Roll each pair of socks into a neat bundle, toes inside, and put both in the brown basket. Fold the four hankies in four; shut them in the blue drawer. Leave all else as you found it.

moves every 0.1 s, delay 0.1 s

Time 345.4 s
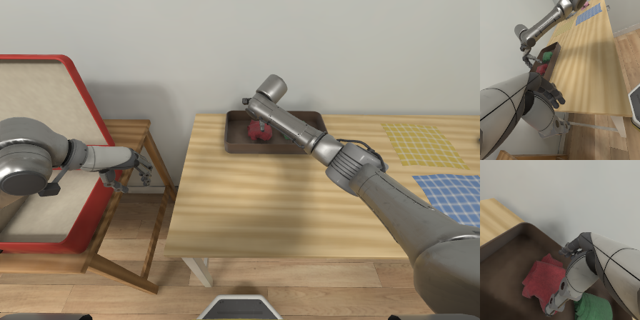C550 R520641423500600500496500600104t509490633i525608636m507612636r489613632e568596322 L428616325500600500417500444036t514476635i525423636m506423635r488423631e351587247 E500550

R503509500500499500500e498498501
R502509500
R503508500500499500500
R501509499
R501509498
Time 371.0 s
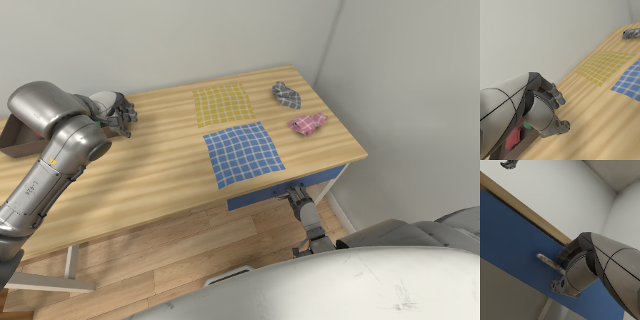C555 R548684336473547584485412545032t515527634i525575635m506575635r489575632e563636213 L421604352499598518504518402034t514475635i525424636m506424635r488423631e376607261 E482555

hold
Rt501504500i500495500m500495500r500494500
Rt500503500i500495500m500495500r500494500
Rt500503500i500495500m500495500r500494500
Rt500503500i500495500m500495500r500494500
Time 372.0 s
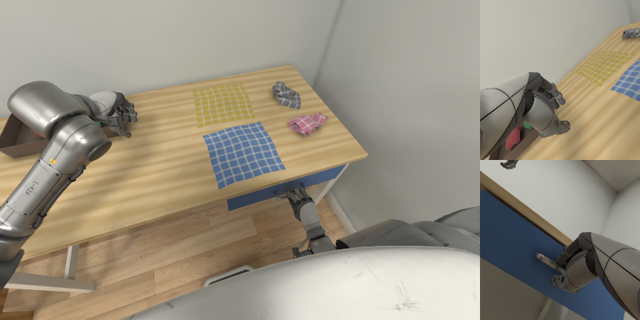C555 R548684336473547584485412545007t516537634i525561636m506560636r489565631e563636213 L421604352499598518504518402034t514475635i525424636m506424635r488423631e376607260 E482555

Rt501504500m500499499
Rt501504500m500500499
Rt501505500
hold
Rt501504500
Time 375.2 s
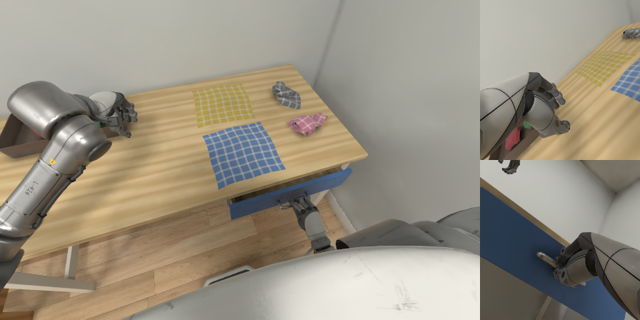C555 R551685326473547584486412545000t518548633i527557635m506554634r489561630e564633206 L421604352499598517504518402034t514475635i525424636m506424635r488423631e375607260 E482555

R503497489t503529485
R503497489t503529485
R503497490t503529485
R502497492t503529485
R501497495t503529485
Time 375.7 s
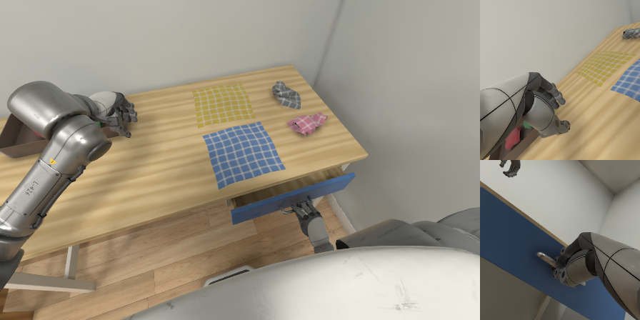C555 R553685322473547584486412545000t518548633i527557635m506554634r489561630e564631203 L421604352499598518504518402034t514475635i525424636m506424635r488423631e375607260 E482555

Rt503529485
Rt503529485
Rt503529485
R500497497t503529485
R501497493t503529485
R503497489t503529485
R505497484t503529485
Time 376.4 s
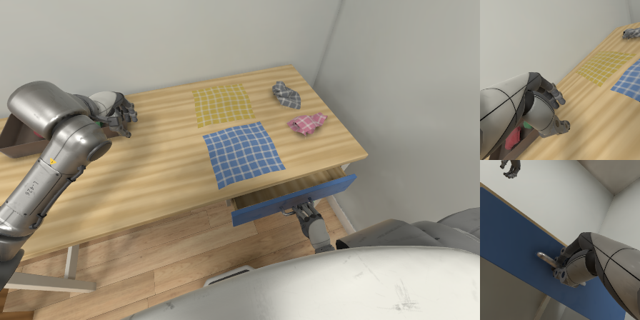C555 R553684320473547584486412545000t518548633i527557635m506554634r489561630e565630202 L421605352499598517504517402034t514475635i525424636m506424635r488423631e375607260 E482555

R506497480t503529485
R506497479t503529485
R506497479t503529485
R506497479t503529485
R506497478t503529485
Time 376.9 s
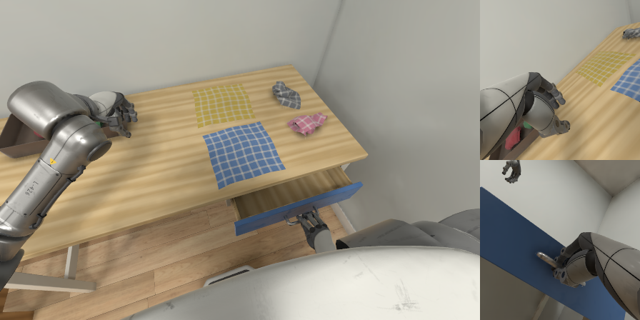C555 R557684310473547584486412545000t518548633i527557635m506554634r489561630e566627196 L420604352499598517504518402034t514475635i525424636m506424635r488423631e375607260 E482555

R506497478t503529485
R506497478t503529485
R506497479t503529485
R506497478t503529485
R506497478t503529485
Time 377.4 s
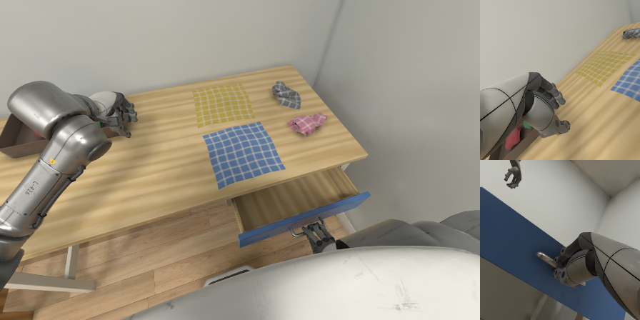C555 R560685300473547584486412545000t518548633i527557635m506554634r489561630e567622191 L420604352499598517504518402034t514475635i525424636m506424635r488423631e375607260 E482555

R506497478t503529485
R506497479t503529485
R506497479t503529485
R506497478t503529485
R506497479t503529485
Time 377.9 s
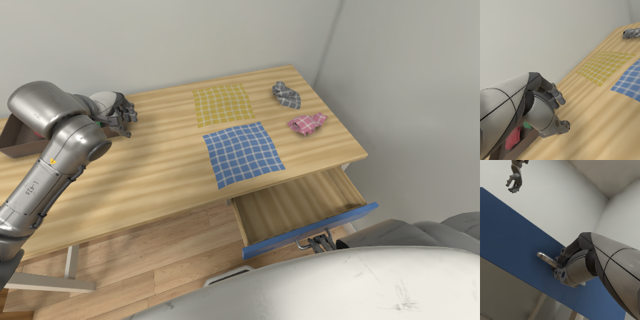C555 R563684290473547584486412545000t518548633i527557635m506554634r489561630e568618186 L420604352499598517504518402034t514475635i525424636m506424635r488423631e375607260 E482555

R505497482t503529485
R504497486t503529485
Rt503529485
Rt503529485
Rt503529485
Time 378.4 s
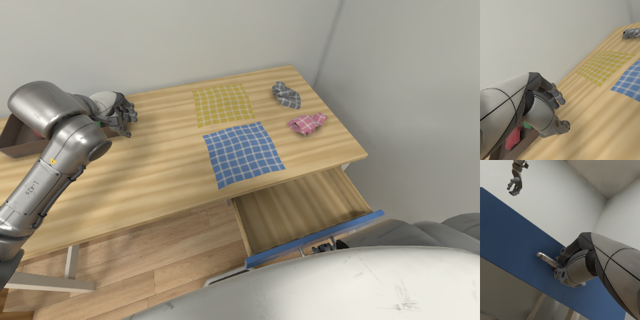C555 R565685285473547584486412545000t518548633i527557635m506554634r489560630e568616184 L420604353499598518504518402034t514475635i525424636m506424635r488423631e375607261 E482555

Rt503529485
R500497497t503529485
R500497496t503529485
R501497495t503529485
R501497493t503529485
R502497492t503529485
R502497492t503529485
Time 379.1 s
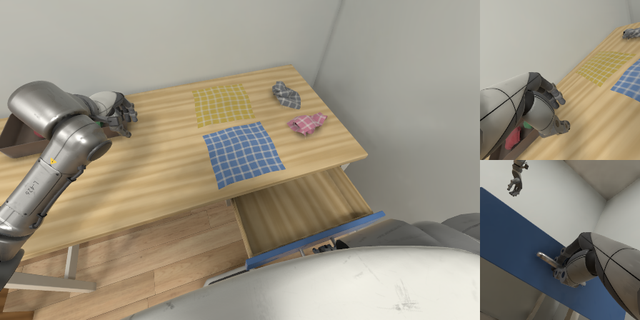C555 R565684283473547584486412545000t518548633i527557635m506554634r489560630e569616184 L420604352499598518504518402034t514475635i525424636m506424635r488423631e375607260 E482555

R502497492t503529485
R502497491t503529485
R502497491t503529485
R502497492t503529485
R502497492t503529485
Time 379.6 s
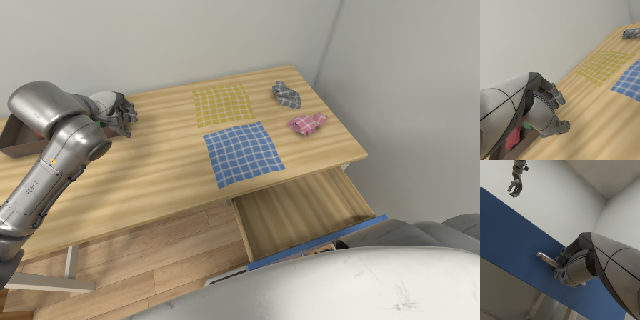C555 R566685280473547584486412545000t518548633i527557635m506554634r489560630e569615183 L420604352499598518504518402034t514475635i525424636m506424635r488423631e375607261 E482555

R502497492t503529485
R502497492t503529485
R502497492t503529485
R502497492t503529485
R502497492t503529485
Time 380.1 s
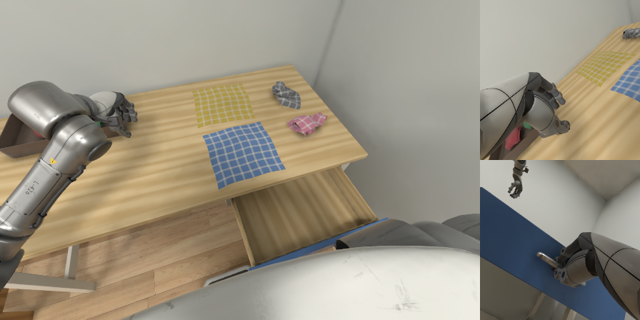C555 R567684277473547584486412545000t518548633i527557635m506554634r489560630e569614182 L420604352499598518504518402034t514475635i525424636m506424635r488423631e375607261 E482555

R502497491t503529485
R502497491t503529485
R502497491t503529485
R502497492t503529485
R502497492t503529485
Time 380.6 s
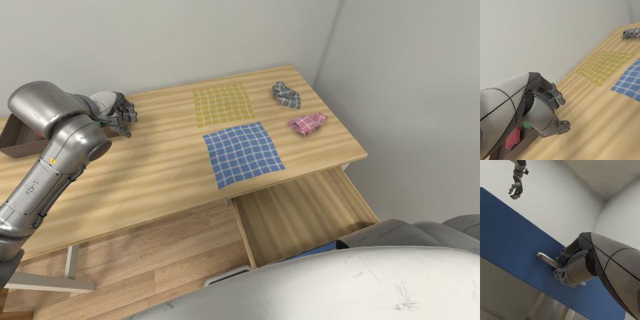C555 R568685274473547584486412545000t518548633i527557635m506554634r489560630e570613181 L420604353499598518504518402034t514475635i525424636m506424635r488423631e375607261 E482555

R502497492t503529485
R502497492t503529485
R501497492t503529485
R502497492t503529485
R502497491t503529485
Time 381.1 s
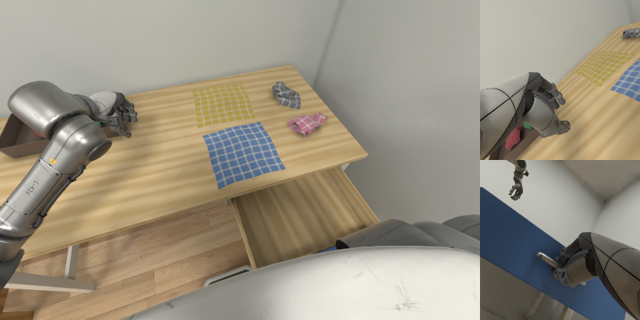C555 R569685271473547584486412545000t518548633i527557635m506554634r489560630e570612180 L420604353499598518504518402034t514475635i525424636m506424635r488423631e375607261 E482555

R502497491t503529485
R502497492t503529485
R501497492t503529485
R502497491t503529485
R502497491t503529485
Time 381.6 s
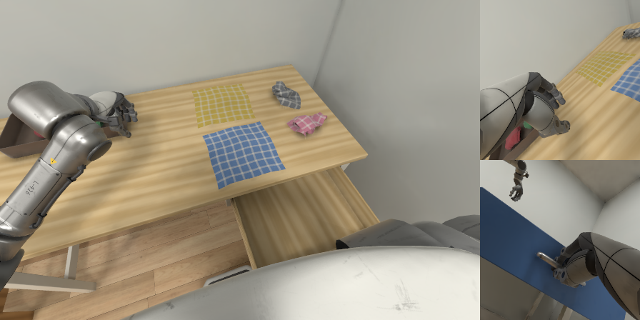C555 R570685268473547584486412545000t518548633i527557635m506554634r489560630e570611179 L420604353499598518504518402034t514475635i525424636m506424635r488423631e375607261 E482555

R501497491t503529485
R501497492t503529485
R501497492t503529485
R501497492t503529485
R502497491t503529485
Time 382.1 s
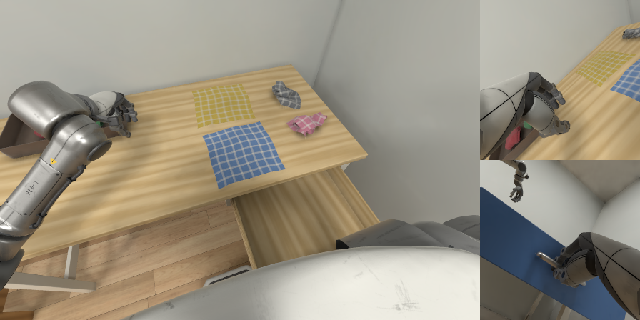C555 R571684265473547584486412545000t518548633i527557635m506554634r489560630e571610179 L420604353499598518504518402034t514475635i525424636m506424635r488423631e375607261 E482555

R502497491t503529485
R501497492t503529485
R501497492t503529485
R501497492t503529485
R501497491t503529485
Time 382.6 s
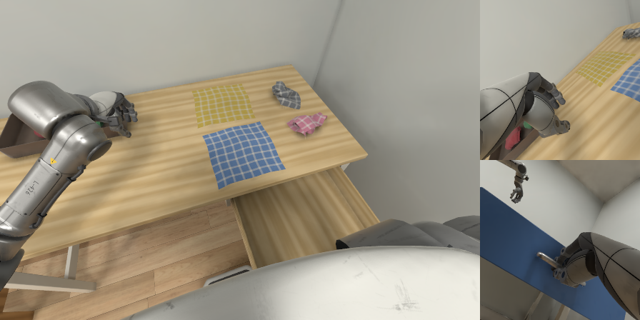C555 R572685263473547584486412545000t518548633i527557635m506554634r489560630e571609178 L420604353499598518504518402034t514475635i525424636m506424635r488423631e375607261 E482555

R502497491t503529485
R502497491t503529485
R501497491t503529485
R500499499500500500500t503529485
R499498499t503529485
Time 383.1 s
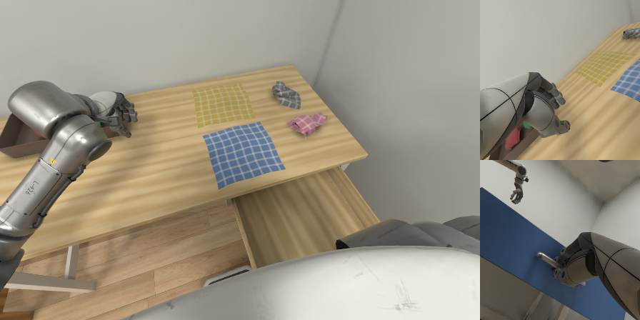C555 R573685261473547584486412545000t518549633i527557635m506553634r489560630e571609178 L420605352499598517504517402034t514475635i525424636m506424635r488423631e375607260 E482555

Rt503528485m500494497
Rt503529485
Rt503529485
Rt503529485
R500499499500500500500t503529485
Rt503529485
Rt503529485
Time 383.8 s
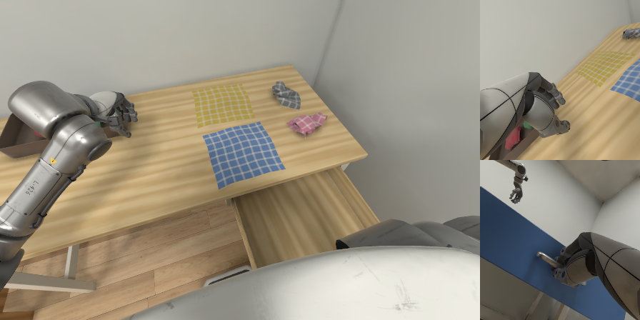C555 R573685261473547584487412545000t518549632i527557635m507553634r489560630e571609178 L420605353499598518504518402034t514475635i525424636m506424635r488423631e375607261 E482555

Rt503529485
Rt503529485
R500500499t503529485
Rt503529485
Rt503528485
Rt506527485
Rt503516492i496490496m499497498r500499500
Rt500502499i500499500m499500500r500499500
Rt500498499i501502500m500501500r500501500
Rt500498500m500502500
Ri500501500r500502500
Rt500498500i500501500m500502500r500502500
Rt499496500i500504500m501504500r500504500
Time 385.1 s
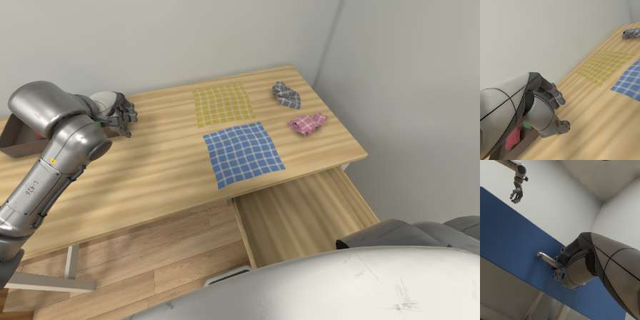C555 R573685261473547584486412545000t518546632i528560635m506555633r489562630e572609178 L420605353499598518504518402034t514475635i525424636m506424635r488423631e375607261 E482555

Rt498490501i499507500m501510501r500509501
Rt498487501i499510500m500513501r500512501
Rt497485501i499511500m500514501r500513501
Rt498489501i498509500m500511501r500510500
Ri498505500r500505500
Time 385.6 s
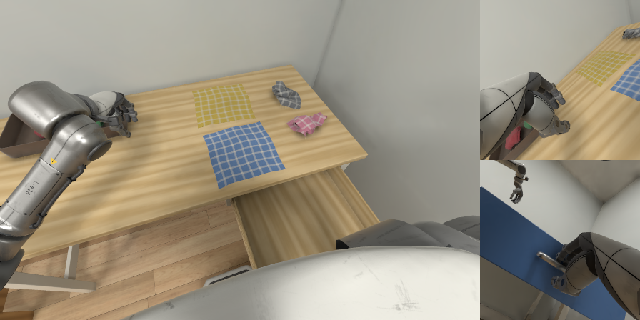C555 R573685261473547584486412545027t515529633i527573635m507572635r489578631e571609178 L420605353499598518504518402034t514475635i525424636m506424635r488423631e375607261 E482555

Rr500501500
Rr500498500
Rr500497500
Rr500497500
hold
hold
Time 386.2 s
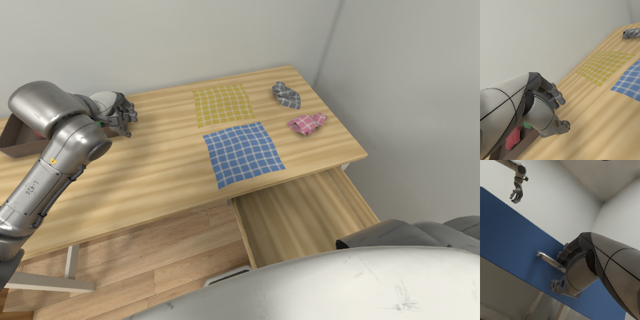C555 R573685261473547584486412545032t515527634i525574635m507575635r489576631e571609178 L420604353499598518504518402034t514475635i525424636m506424635r488423631e375607261 E482555

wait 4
R503494490501500500500
R505488482501499499500
R508481481499496499500
R512475486497494498500
R520471496495491497500
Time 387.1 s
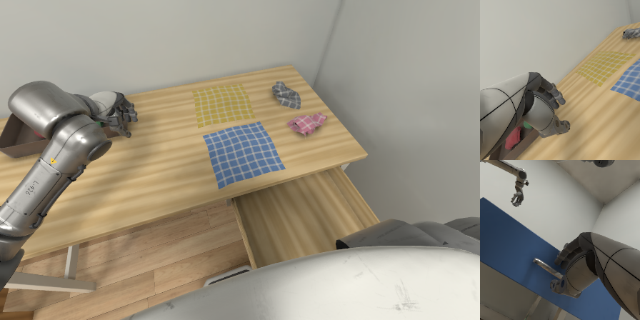C555 R575679255470549582483413546032t515527634i525574635m507575635r489576631e575600173 L420605353499598518504518402034t514475635i525424636m506424635r488423631e376607261 E482555

R526470505494488497500e527475492
R528471510493486497500e513487496
R527474510493486496500e506495499
R522478509493487495500e513496502
R517482510494487495500e522494505
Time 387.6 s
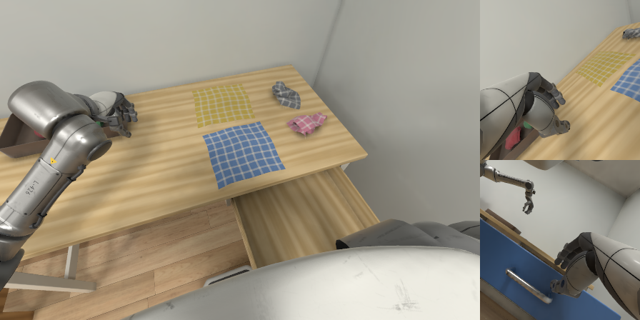C555 R588664257457562566465421551032t515527634i525574635m507575635r489576631e584592171 L420604353499598518504518402034t514475635i525424636m506424635r488423631e375607261 E482555

R513485514495487495500e530492509
R511486517496487495500e536491512
R509487520495486495500e538490515
R506488522495486495500e538491518
R503489523495487495500
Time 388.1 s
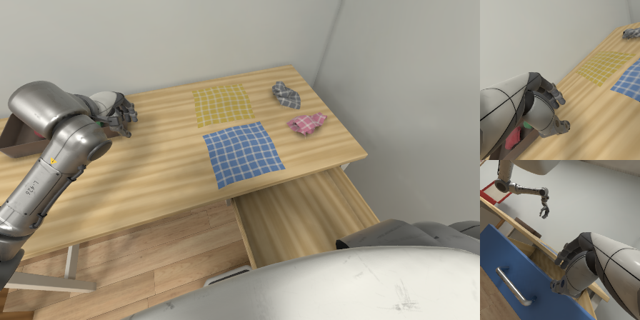C555 R594657266449572546445431547032t515527634i525574635m507575635r489576631e603587178 L420604353499598518504518402034t514475635i525424636m506424635r488423631e375607261 E482555

R499490524495487495500
R492490530495490493500
R487491536495494492500
R484492539496496492500
R482493540496497493500
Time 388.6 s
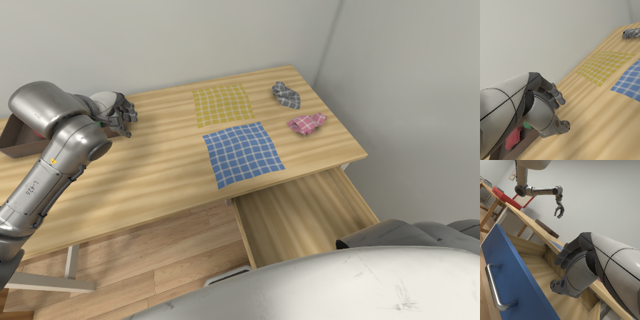C555 R590653282452583528428444542032t515527634i525574635m507575635r489576631e621584191 L420605353499598518504518402034t514475635i525424636m506424635r488423631e375607261 E482555

R480494541497498493500
R480494541497498494500e523506536
R480494540497498494500
R479493540497499493500
R477492539497500494500
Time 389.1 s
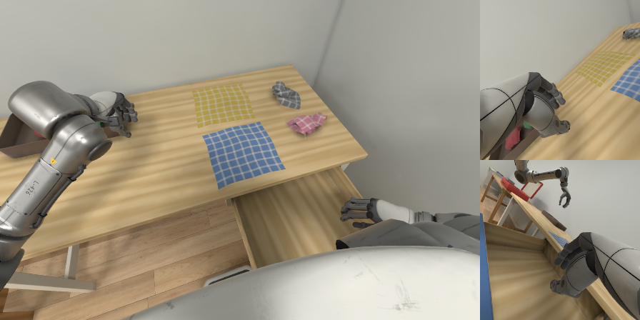C555 R580650304462590520420457541032t515527634i525574635m507575635r489576631e635584212 L420604353499598518504518402034t514475635i525424636m506424635r488423631e375607261 E482555

R475489538497501495500 L499500499
R474486534498504495500 L499502500499499500500
R472483531498506496500 L499503501
R469480527498506497500 L499504501499499500500
R467479525499506497500 L499505501
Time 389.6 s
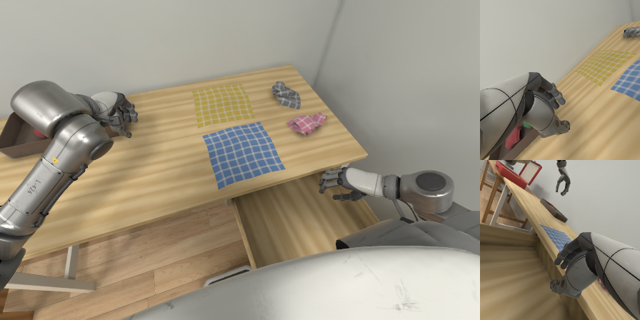C555 R566644323471595516419467548032t515527634i525574635m507575635r489576631e647574242 L420606353499599516505516402034t514475635i525424636m506424635r488423631e376607261 E482555

R469482522499505497500 L499506502500499500500
R471484518499504498500 L499506502500499500500
R473485515499503498500 L499505502499499500500
R479488511499503498500 L499504501
R485491510499503499500 L499503500
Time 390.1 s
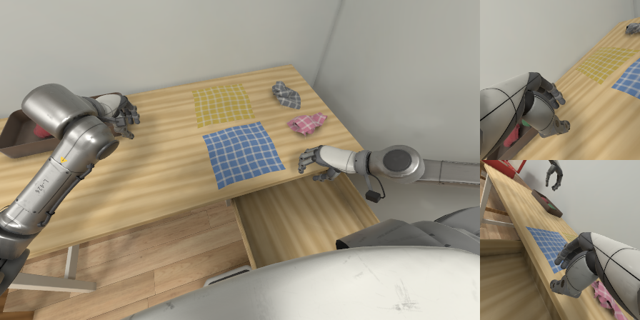C555 R551635334478596515421473555032t515527634i525574635m507575635r489576631e646546282 L420609355498599515507515401034t514475635i525424636m506424635r488423631e377608261 E482555

R487492509499503499500 L500502499500499499500
R487493507499503499500 L500501500
R483493511500503498500e493506519 L500503501
R472493518499505497500e490517527 L499506502499499500500
R465495523498506497500e484521537 L498508504
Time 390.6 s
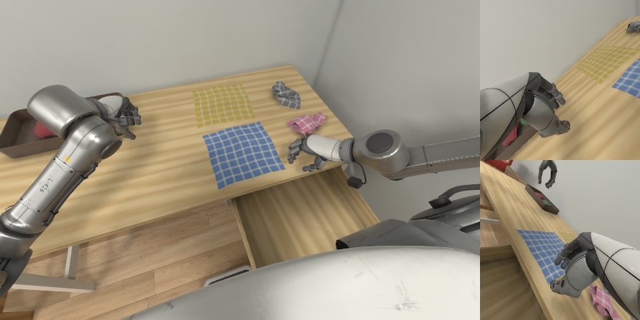C555 R542632341481597514424476561032t515527634i525574635m507575635r489576631e640545296 L420611356499599514508514401034t514475635i525424636m506424635r488423631e378609261 E482555

R462497524498506497500 L498508504499499500500
R461496524499506498500 L499508504499499500500
R461495523499506498500 L499508503499499500500
R461495523499507498500 L499508503499499500500
R460496523499507498500 L499509503499499500500
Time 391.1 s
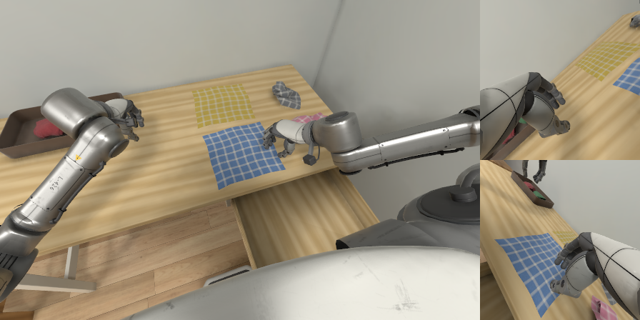C555 R523630354488599511431483570032t515527634i525574635m507575635r489576631e627557317 L420616358498599512510512401034t514475635i525424636m506424635r488423631e379610262 E482555

R459496524499507499500 L499509504499499499500
R459496524499507499500 L499509504498500499500
R459496523499506499500 L499509504
R459497522499506499500 L499509504499499500500
R459497521499507498500 L499510504
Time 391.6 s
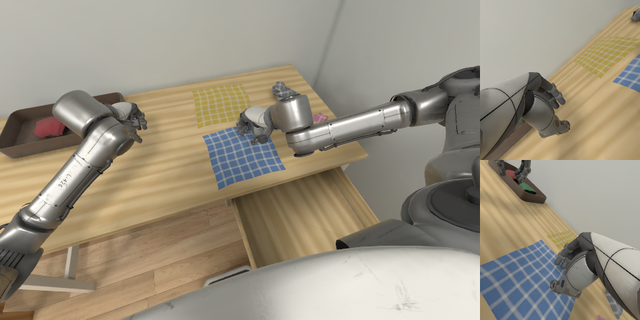C555 R502629367492599509439488579032t515527634i525574635m507575635r489576631e606566335 L420622361499600509511509401034t514475635i525424636m506424635r488423631e381612262 E482555

R459497520499507498500 L500510505499499500500
R458497520499506499500 L499510505499499500500
R459498520499506499500 L499509505499499500500
R462498518499506499500e455502517 L499509504499499500500
R470497514499505500500 L500507503
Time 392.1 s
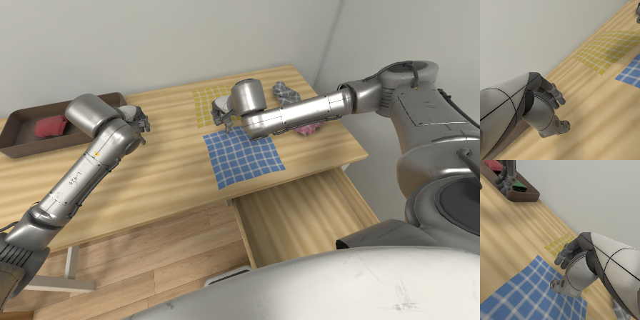C555 R480629378497600506449493586032t515527634i525574635m507575635r489576631e581569347 L419628364499600506513506401034t514475635i525424636m506424635r488423631e384613263 E482555

R481497509500503500500 L500504502
R492498503 L501501500500500500500
hold
hold
hold
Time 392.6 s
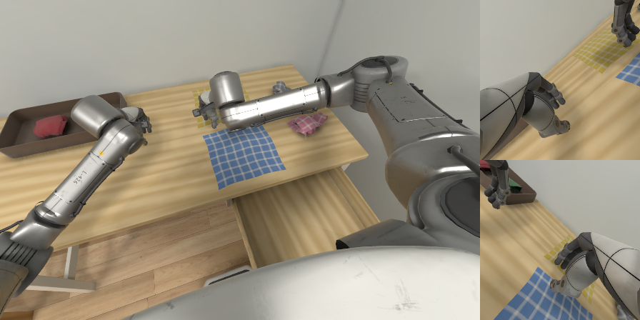C555 R473628382497600505452494588032t515527634i525574635m507575635r489576631e575569348 L419629365499600505514506401034t514475635i525424636m506424635r488423631e384613264 E482555

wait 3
R500499499
L500499500
L500499500
hold
hold
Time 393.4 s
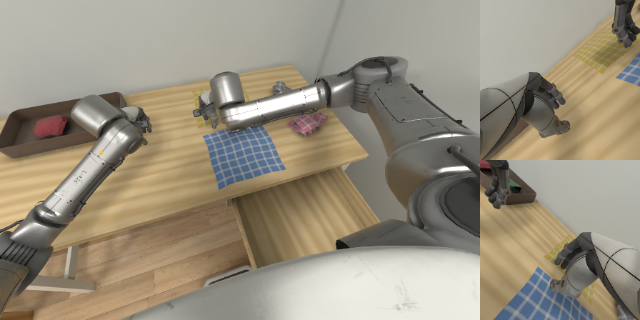C555 R473628382497600505452494587032t515527634i525574635m507575635r489576631e575569348 L419629365499600506514506401034t514475635i525424636m506424635r488423631e384613264 E482555

B500494500
B501483500
B503469500
B504456499
B504447499
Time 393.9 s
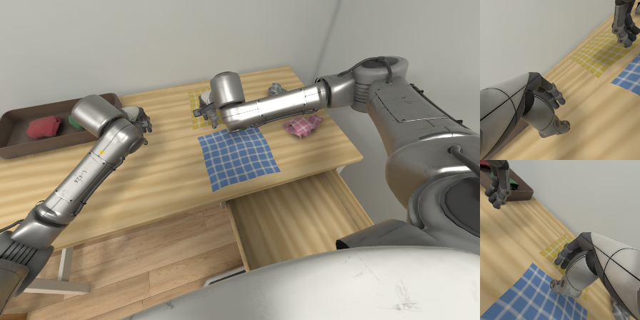C555 R474628382498600505452494588032t515527634i525574635m507575635r489576631e578569349 L420630366500600506514506401034t514475635i525424636m506424635r488423631e386613265 E482555

B504442500
B504440500
B504442500
B504450499
B504459499
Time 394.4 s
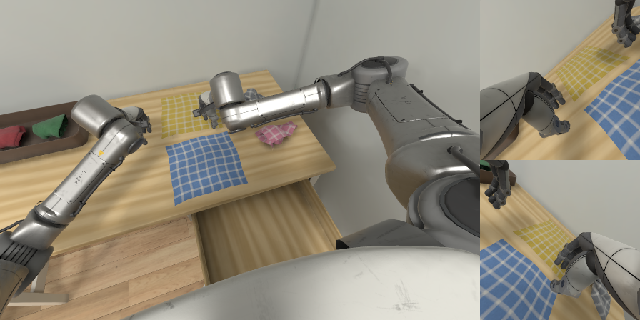C555 R472628382497600505452494587032t515527634i525574635m507575635r489576631e574569348 L419629365499600505514506401034t514475635i525424636m506424635r488423631e383613264 E482555

B503471499
R497499498 B501485500
hold
hold
L499499498
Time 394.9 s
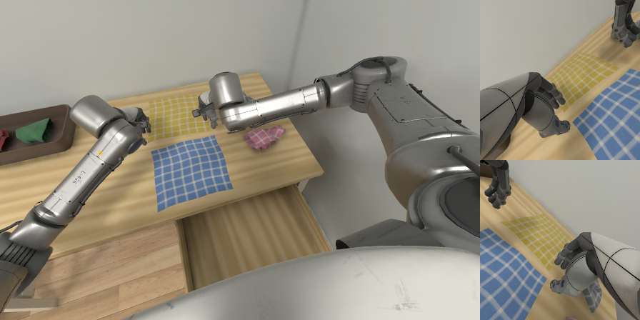C555 R472628382497600505452494587032t515527634i525574635m507575635r489576631e575569349 L419629365499600506514506401034t514475635i525424636m506424635r488423631e384613264 E482555

hold
hold
hold
hold
hold
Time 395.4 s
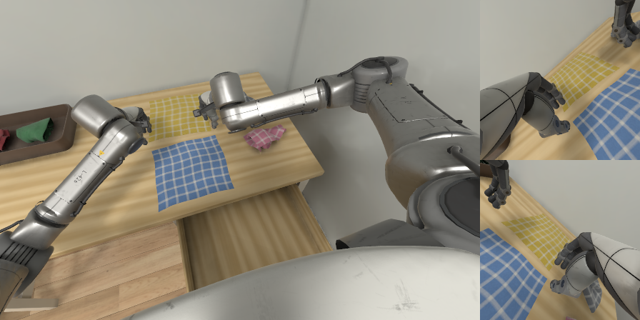C555 R473629382497600505452494587032t515527634i525574635m507575635r489576631e575569348 L419629365499600505514506401034t514475635i525424636m506424635r488423631e384613264 E482555

E503500
E520501
E546503
E566504
E567504
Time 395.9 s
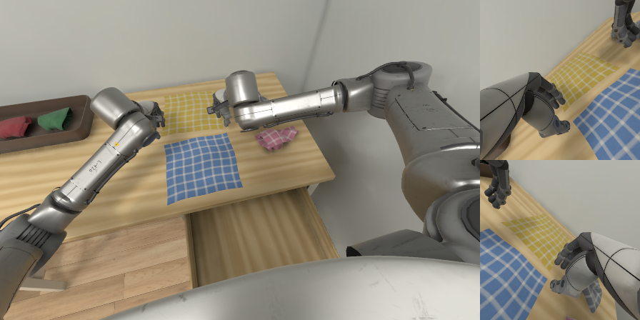C555 R489628384498600505462494592032t515527634i525574635m507575635r489576631e588569339 L435629373500600506503506400034t514475635i525424636m506424635r488423631e388613276 E488555

E547502
hold
hold
hold
hold
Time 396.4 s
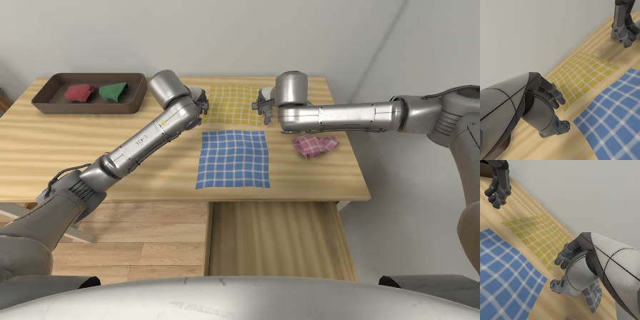C556 R521628383499600506481494598032t515527634i525574635m507575635r489576631e608569319 L465629383501600506482506402034t514475635i525424636m506424635r488423631e400612298 E500556

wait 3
Re498520495
Re496539489
Re492547486
Re488547485
Re484546485
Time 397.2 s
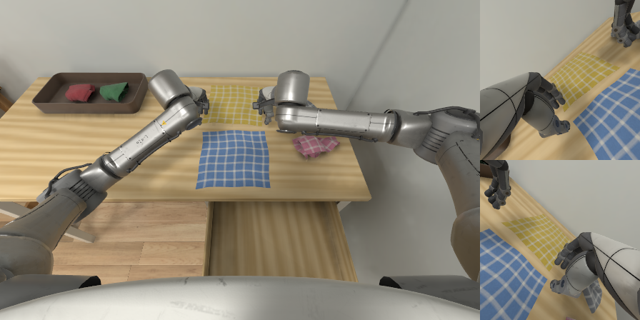C556 R520628383499600506481494598032t515527634i525574635m507575635r489576631e605587313 L465629383501600506482506402034t514475635i525424636m506424635r488423631e400612298 E500556

Re480545484
Re476544484
Re480531488
hold
hold
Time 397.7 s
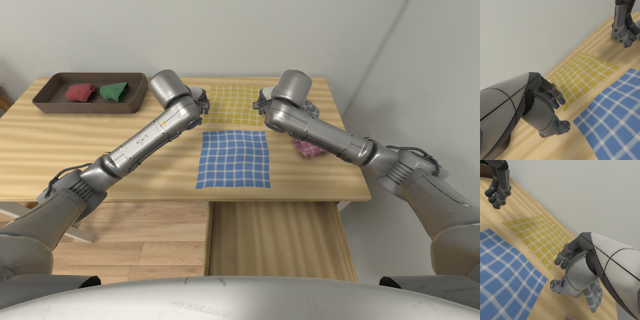C556 R521628383498600505481494598032t515527634i525574635m507575635r489576631e597604307 L465629383501600506482506402034t514475635i525424636m506424635r488423631e400612298 E500556

hold
hold
R500503500t500501500r500499500 L500503500t500498500i500502500r500502500
R500508501500501500500t500506499i499497500m500498500 L501508500500499500500t501493498i499504499m500502499
R499514502499502500500t500502500i500499500m500499500 L501513501499498500500t500498500i500501500m500502500
